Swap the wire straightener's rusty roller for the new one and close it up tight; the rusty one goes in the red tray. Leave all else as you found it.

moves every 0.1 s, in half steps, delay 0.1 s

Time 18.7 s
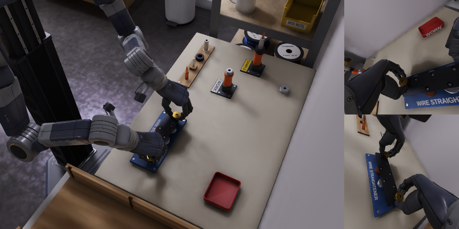C553 R481732385500600500595500531021t515527624i524563625m507563625r490542556l478541551e391716387 L501732424500600500402500521021t515472624i524436625m506435625r490458557l478459551e461716498

R510500505t500499500i500503500m500502500r500499500l500499500 L511500500t500502500i501498500m500498500
R513500506t500498499i500504500m500504500 L513500499t500502500i501496500m500496500
R514500508t500499499i500505500m500505500 L513500499t501501499i500495500m500495500
R513500506t500494499i500512500m500512500r500499502l501499502 L514500497t501508499i500488500m500488500r499500503l501501502
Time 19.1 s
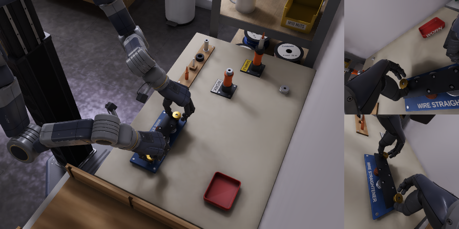C553 R483732385500600500595500531034t516518624i524567625m507566625r490541556l478540551e392715386 L503731423500600500402500521033t514480625i525433625m506431625r491459557l478460551e462715498

R523500498t499488499i500518500m500518500r500499506l501499505 L518500486t501514499i499483500m500484500r499501504l501501505
R533500491t499490499r500499505 L525500475t501513499r499501507
R540500493t498494500 L532500472
R543500500t497500500r500501504l500500502 L537500479r500500504l500500502
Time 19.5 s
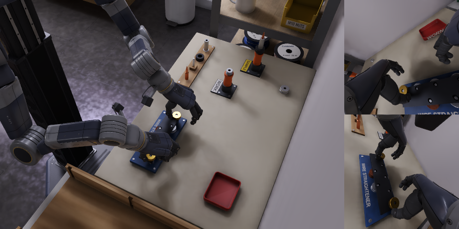C553 R489732384500600500595500531067t515502624i524584625m507584625r490540562l479539556e397713382 L508732419500600500402500521066t516497623i524416625m506416625r490460563l479461556e469713495

R540500519t498504500 L539498495t500498500r500500502l500500502e527488498
R530498533t501506500l500500502 L539498513t498496500r500500502e518492508
R510498543t503505500r500500502l500500502 L528498532t497496501l500500502
R489498543500500500500t503504501 L511498545t494495501
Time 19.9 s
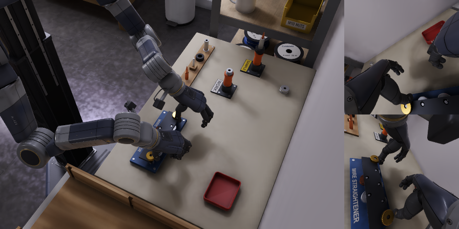C553 R496732389500600500595500531062t513507624i524584625m507584625r490541565l479539558e402711381 L516732420500600500402500521063t520493624i524416625m506416625r490460566l479461558e472712496

R468498528 L484500541t493497501
R457498506 L463500527t495499500
R461500487 L459500510
R469502476 L460500496t500504500
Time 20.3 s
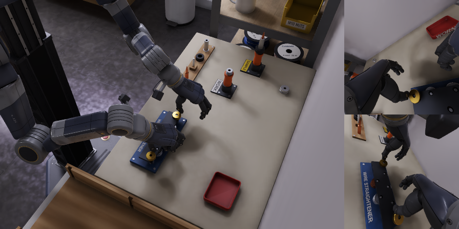C553 R489731392500600500595500531054t518515625i524584625m507584625r491540566l478539559e396714385 L512731426500600500402500521056t511487624i524416625m506416625r490460566l478461559e464715499

R481502469t497492500 L470500484t502505500
R496502467t494492499 L479500474t504506500
R510500466t491492499 L494500468t507504500
R522500468t488496499 L507500467t509500501
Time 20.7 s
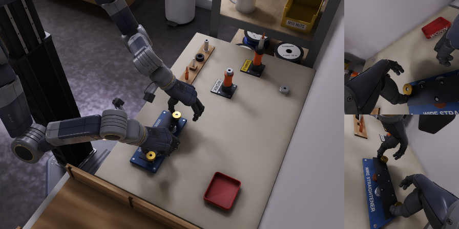C553 R487732388499600501595500530066t524503624i524584625m507584625r491540566l478539559e396714384 L507732422500600500402500521066t508497623i524416625m506416625r490460566l478461559e466714497

R534498478t486503500 L521498470t510495501
R544498491t486509500 L534498478t509491501
R542500514t492512500 L541500495t505489500
R528498528t499509500 L536500514t501493500e514492508
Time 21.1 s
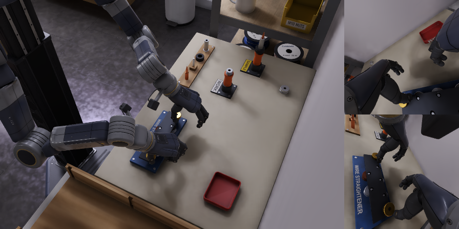C553 R495732385499600501595500531062t508507624i524584625m507584625r491540566l478539559e401711380 L514732417500600501402500521061t519491624i524416625m506416625r490460566l478461559e472712494

R505496539t505503500 L519496531t497499500
R483496539t507500500 L501496540t496501500
R464498523 L479498534
R457498504 L466498522t498501500
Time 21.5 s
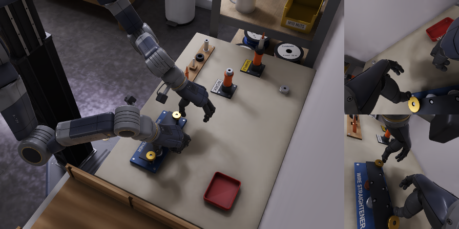C553 R493731392500600500595500531058t514511624i524584625m507584625r491540566l478539559e399713383 L515731425500600500402500521056t516487624i524416625m506416625r490460566l478461559e468713499

R463500487 L460500507t499504500
R470502477t500493501 L462502496t500508500
R481500469t497492501 L467502483t503509500
R493500466t494491500 L477500475t504508500
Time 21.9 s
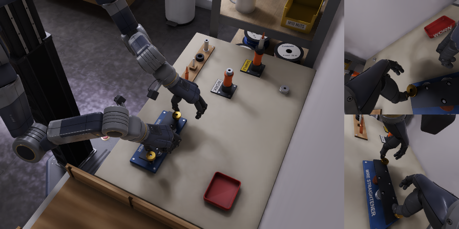C553 R487731390500600501595500531057t522512625i524584625m507584625r491540566l478539559e395714386 L509731425500600500402500521059t510490624i524416625m506416625r490460566l478461559e464715499

R510500466t491493500 L493498466t507505501
R523502470t488496499 L508500467t508500501
R535500480t487503500 L523500470t507496501
R541498495t489510500 L532500479t505492501
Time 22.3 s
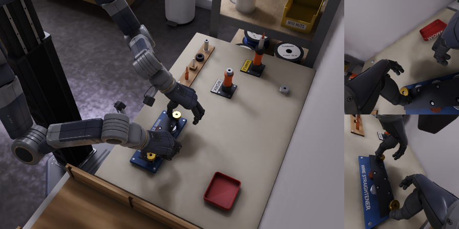C553 R490732384499600500595500530070t513499624i524584625m507584625r491540566l478539559e398713382 L509731418500600500402500522068t517499624i524416625m506416625r490460566l478461559e470713495

R537498513t496511500 L537498496t501491500
R526498528t501508500 L533498513t499493500e516494507
R504496537t505503500 L518496529t497497500
R485496538t506501500 L503496540t497500500
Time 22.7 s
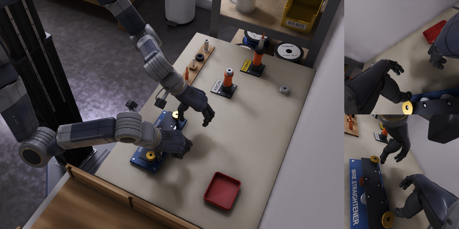C553 R496732389500600500595500531059t511510624i524584625m507584625r491540566l478539559e402711381 L516731420500600500402500521059t518490624i524416625m506416625r490460566l478461559e472712496

R466498522 L482498535
R457498504t502499500 L466500522
R461500487 L460500507t499503500
R470500477t499494501 L459502494t501507500
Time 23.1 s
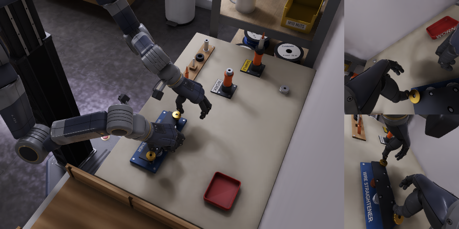C553 R489731392500600500595500531054t518515624i524584625m507584625r491540566l478539559e396714385 L512731426500600500402500521054t513485624i524416625m506416625r490460566l478461559e465715499

R482500471t496492501 L467502483t503508500
R494500468 L477500475t505507500
R500500472t491494500 L488498479
Rt489498499 Lt508500500
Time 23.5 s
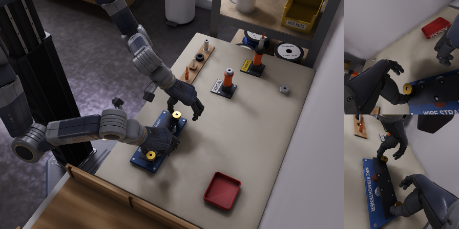C553 R487731388500600501595500530064t522506625i524584625m507584625r491540566l478539559e395715385 L507731423500600500402500521064t511495624i524416625m506416625r490460566l478461559e465715498

R502500493t489502499 Lt506497500
Rt492505499
Rt494507499 Lt502495501
Rt497508500 Lt502494501
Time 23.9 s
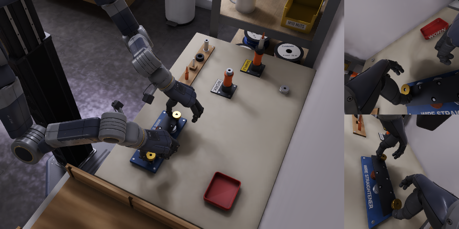C553 R487731387500600500595500530067t512503624i524584625m507584625r491540566l478539559e395714385 L507731422500600500402500521065t517496624i524416625m506416625r490460566l478461559e465714497

Rt498509500 Lt501493501
R504498499t500510500 L501500497t500492500
R514498492t500510500 L506500489t500491500
R525498488t501511500e518486474 L515500477
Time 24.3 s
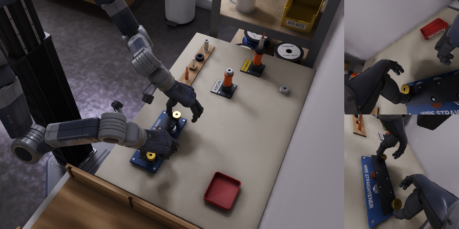C553 R487732386500600500595500530066t511504624i524584625m507584625r491540566l478539559e396714384 L507731422500600500402500521065t516495624i524416625m506416625r490460566l478461559e466714497

R536496492t502512500 L525500475t501489500
R541498501t504513500 L536500482t500488500
R536498516t505511501 L540500497t498489500
R525496527t504503501 L533498513t497496500
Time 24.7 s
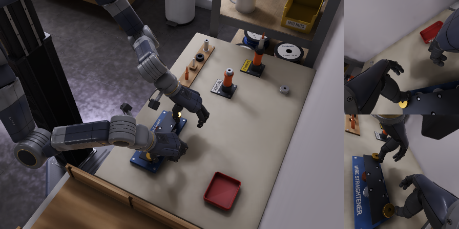C553 R495732385499600501595500531054t513516624i524584625m507584625r491540566l478539559e401711380 L514732417500600501402500521054t517485624i524416625m506416625r490460566l478461559e472711494

R504496537t502495501 L518498529t498504500e497502519
R485498538t501493500 L502498538t499506500e482508526
R466498524 L482498535
R457498504 L466498524t500503500
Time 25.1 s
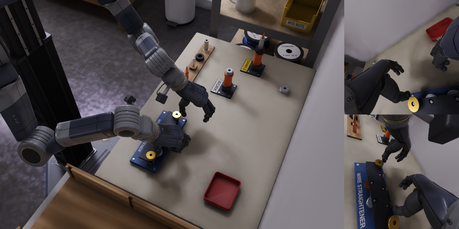C553 R493731392500600500595500531059t515511624i524584625m507584625r491540566l478539559e400712383 L515731425500600500402500521057t515488624i524416625m506416625r490460566l478461559e468713499

R463500487 L461500509
R470500477t499495500 L461500494t501507500
R482500471t496493500 L467500483t503508500
R495500465t494492500 L478500472
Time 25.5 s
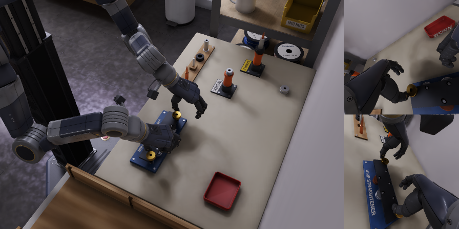C553 R487731390500600501595500531056t521513624i524584625m507584625r491540566l478539559e395714385 L508731425500600500402500521060t510490624i524416625m506416625r490460566l478461559e464715499

R510500464t491492500 L494500468t508504500
R522500468t487495500 L508500467t509500500
R535500480t486503499 L523500470t508496501
R543500494t489510500 L534500478t505493501
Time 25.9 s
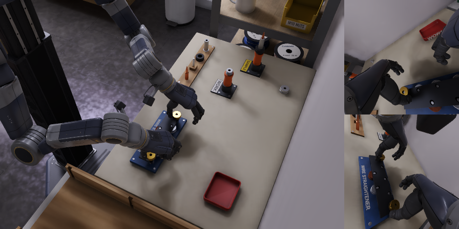C553 R490731384499600500595500530071t513499624i524584625m507584625r491540566l478539559e398712381 L509731419500600500402500522067t518497624i524416625m506416625r490460566l478461559e470713495

R537498513t495511500 L539498495t501493500
R524496527t501507500 L533496513t499495500
R504496537t505503500 L518496529t496498500e498502518
R485496538t506501500 L502498538
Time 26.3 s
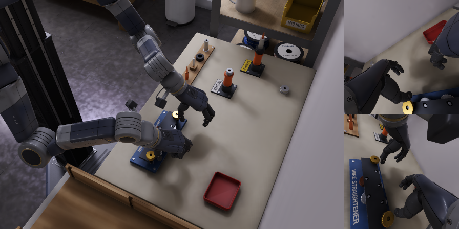C553 R496731389500600500595500531059t510510624i524584625m507584625r491540566l478539559e402711381 L516731420500600500402500521060t518490624i524416625m506416625r490460566l478461559e472712496

R468498523t505499501 L481498533
R458498503 L464500523t498501500
R461500487 L461500509
R468502478t500493500 L460502496t500508500
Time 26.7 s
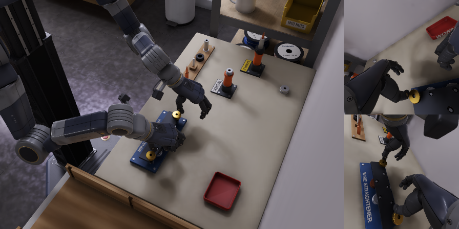C553 R490731392500600500595500531053t518516625i524584625m507584625r491540566l478539559e397714385 L512731426500600500402500521054t512485624i524416625m506416625r490460566l478461559e465715499

R480502471t497491500 L467500483t503509500
R493502466t494490499 L478500472t505508500
R508500465t491491499 L494498468t507505500
R522500468t487495499 L508500467t508500500
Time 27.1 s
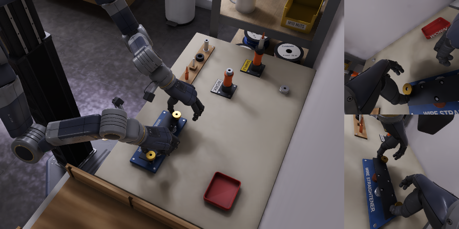C553 R487731388499600501595500530066t523503624i524584625m507584625r491540566l478539559e396714384 L507731422500600500402500521066t511497624i524416625m506416625r490460566l478461559e466714497

R535498480t486502500 L523500470t507496501
R543498494t487508500 L534498478t505493500
R540498514t494510500 L539500495t502492500
R526498528t500508500 L535498512t499494500
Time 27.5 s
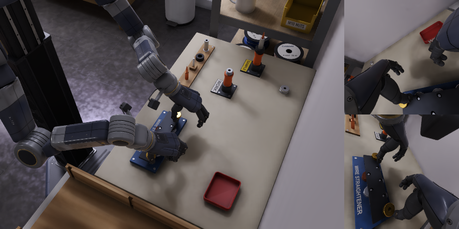C553 R495731385499600501595500531063t508506624i524584625m507584625r491540566l478539559e401711380 L514731417500600501402500521062t519493624i524416625m506416625r490460566l478461559e472712494

R504496537t505504500 L518496529t497498500e498500518
R483496539t506501500 L500496539t496500500
R466498522t505500500 L481498533
R458500503 L466500522
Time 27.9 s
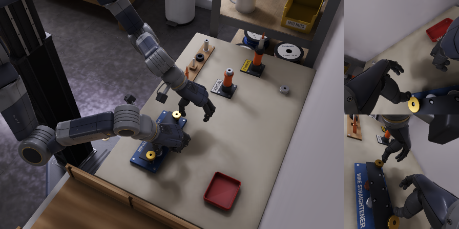C553 R493731392500600500595500531058t514511624i524584625m507584625r491540566l478539559e400713383 L515731424500600500402500521057t515488624i524416625m506415625r490460566l478461559e469713498

R463500487 L459500510
R468502478t501493501 L460502496t501507501
R479502469t498490501 L467500483t503508501
R491502465t495489501 L477500475t504507500
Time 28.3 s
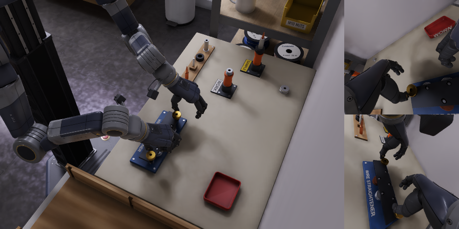C553 R487730390500600501595500531056t522514624i524584625m507584625r491540566l478539559e395714385 L508731425500600500402500521060t510491624i524416625m506415625r490460566l478461559e464715499

R498502473t491491500 L488500479t507504500
Rt488495499 Lt507500500
Rt489500499 Lt505497500
R501498497t492503500
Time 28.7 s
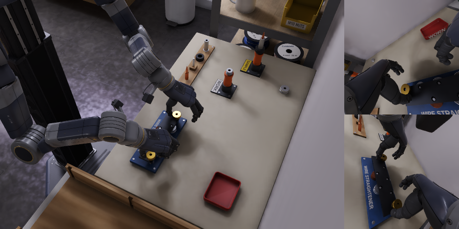C553 R487731387500600500595500530068t513502624i524584625m507584625r491540566l478539559e395714385 L507731422500600500402500521066t516496624i524416625m506415625r490460566l478461559e466714497

R502498499t496506500 L502498499t502495501
R510498494t499507500 L506498489t502493501
R523498487t500508500 L512498476t502492501
R532498489t501510500 L522500474t502490500
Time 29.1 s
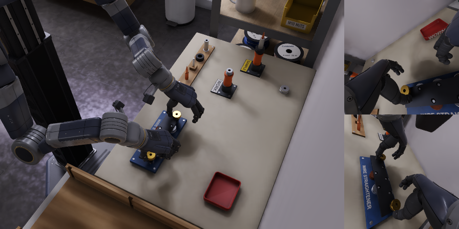C553 R489731385500600500595500531067t510502624i524584625m507584625r491540566l478539559e397713383 L508731420500600500402500521066t517497624i524416625m506416625r490460566l478461559e469713496

R539498500t502511501 L533500481t501489500
R534498517t504510501 L537498496t498489500
R524498527t504504500 L533498513t497495500
R503498535t503498500e503498501 L520498529t497502500e499500520
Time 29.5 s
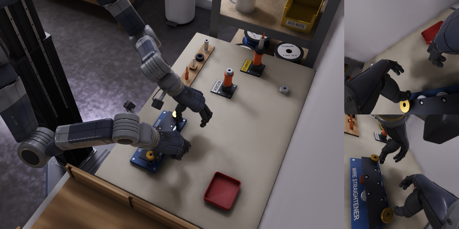C553 R496731387499600500595500531056t513514624i524584625m507584625r491540566l478539559e403711380 L516731419500600500402500521055t517486624i524416625m506415625r490460566l478461559e473711494

R485498538t502496500 L502498538t498504500
R466498522 L482498535t499504500
R457498504 L466498524
R461500489 L461500509t500503500
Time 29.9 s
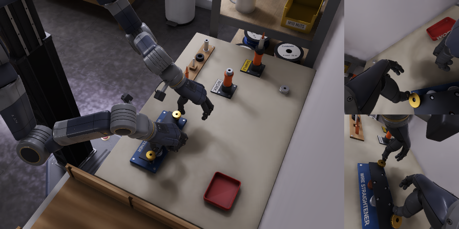C553 R491730392500600500595500531054t516515624i524584625m507584625r491540566l478539559e398713384 L514731426500600500402500521055t514485624i524416625m506415625r490460566l478461559e467714499

R468502478t499493500 L459500494t501506500
R481502469t497491500 L467500483t503508500
R491500465t494490500 L478500472t505507500
R491500465t491491500 L493500466t508504500
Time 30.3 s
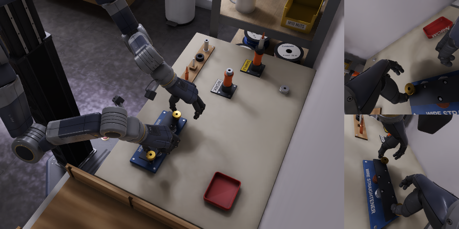C553 R487730389500600500595500531062t522508624i524584625m507584625r491540566l478539559e395714385 L507731424500600500402500521063t510494624i524416625m506415625r490460566l478461559e465714498

R486502471t489497499 L508500467t509500500
R483502485t494501499 L523498472t508496501
R483498494t500504500 L533498481t504493500
R487498501t503504500 L535498497t501492500
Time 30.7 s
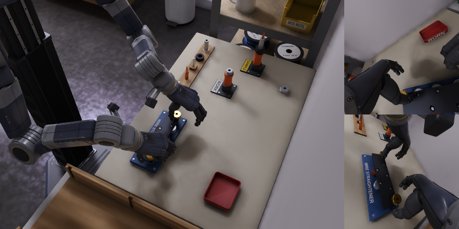C553 R483731384500600501595500531064t511506624i524584625m507584625r491540566l478539559e393715385 L511731417500600501402500521065t520495624i524416625m506416625r490460566l478461559e472712494

Rt503504501 L532498511t499493500
L521498526t497497500
Rt501501500 L506498536t496499500e484508526
L483498534t496501500
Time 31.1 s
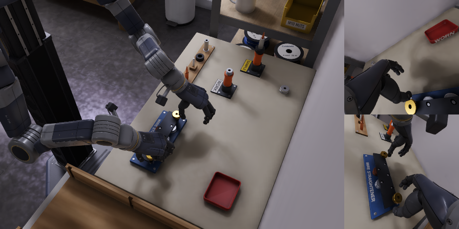C553 R483731384500600500595500531060t514509624i524584625m507584625r491540566l478539559e392715386 L516731422500600500402500521058t517489624i524416625m506415625r490460566l478461559e471712497

R498498501 L465498525
L459500510t498504500
L460502496t500508500
L468502485t503509501
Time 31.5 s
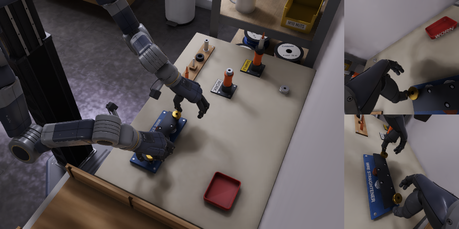C553 R483731385500600500595500531060t515509624i524584625m507584625r491540566l478539559e393715386 L510730426500600500402500521055t510486624i524416625m506415625r490460566l478461559e465715499

L477500475t506509501
L492498469t509505501
L509500469t507499500
L522500474t504496500
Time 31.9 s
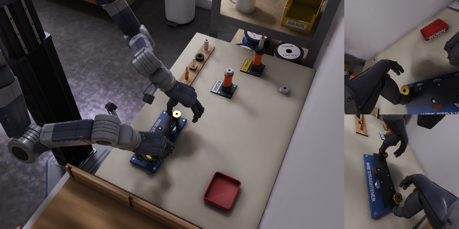C553 R483731384500600500595500531060t515509624i524584625m507584625r491540566l478539559e393715386 L508731420500600500402500521067t517498624i524416625m506415625r490460566l478461559e469713496

L532498483t501494500
L533498498t499494500
L530498510t497495500
L519498527t496497500
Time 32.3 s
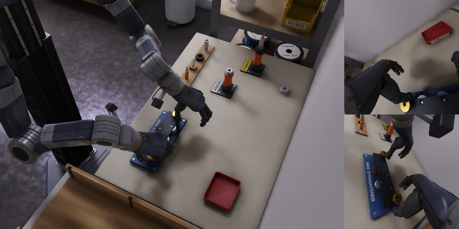C553 R483731384500600500595500531060t515509624i524584625m507584625r491540566l478539559e393715386 L515731419500600500402500521061t518492624i524416625m506415625r490460566l478461559e473711494

L506498538e482508526
L483500534t498500500
L465500525
L459500510
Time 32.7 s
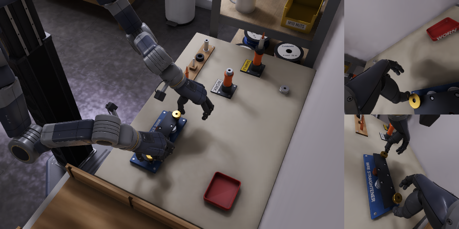C553 R483731384500600500595500531060t515509624i524584625m507584625r491540566l478539559e393715386 L513730426500600500402500521056t513487624i524416625m506415625r490460566l478461559e467714499

L462500496t502504500
L472500483t504504500
L480500476t506501501
L482498481t506498501
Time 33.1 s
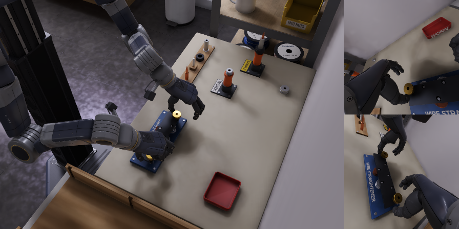C553 R483731384500600500595500531060t515509624i524584625m507584625r491540566l478539559e393715386 L507731423500600500402500521065t514496624i524416625m506415625r490460566l478461559e465714498

L479498491t504496501
L476500499t502496500
L476500505t499498500
Lt498499500
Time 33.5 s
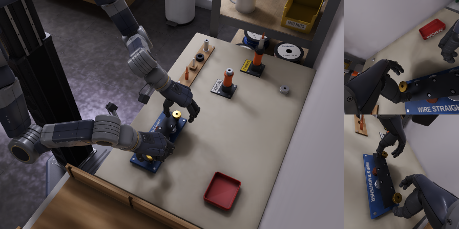C553 R483731384500600500595500531060t515509624i524584625m507584625r491540566l478539559e393715386 L503731422500600500402500521060t517491625i524416625m506415625r490460566l478461559e464715497

hold
hold
hold
L498498501
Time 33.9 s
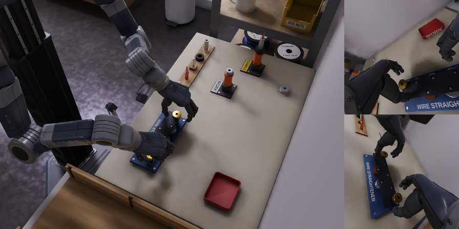C553 R483731384500600500595500531060t515509624i524584625m507584625r491540566l478539559e393715386 L502731422500600500402500521060t515491625i524416625m506415625r490460566l478461559e464715497

R496498501t500506500i500495500m500495500 L495498504t500496500i499506501m500505501
R491498504 L494498507
R489498504500508500500i500495500m500495500 L492498507500508500500i500505500m500505500
R491498504500522500500t500504500i500495500m500495500 L492498507500522500500t499496500i500504500m500506500e483504517
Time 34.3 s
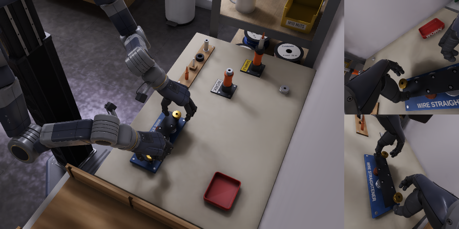C553 R482731384500600500595500530051t515514624i524580625m507580625r491540566l478539559e392715386 L502730423500600500402500522052t516488625i523421626m506420626r490460566l478461559e463715497

R495498504500534500500t500502500i500499500m500499500 L494498507500534500500t499496500e476506522
R495498504500536500500t501510499i499495500m500495499r500500498l500500499 L498498505500536500500t500496500i500502500m500503500e473506519
R497498503500542500500t500502500i500499500m500499500r499500500l500500501 L497500503500546500500t500499500i500502500
R498498501500552500500t501510499i499493499m499494499r500500498l501500499 L498500501500566500500t500493499i500504499m500503499r500500499l501500499
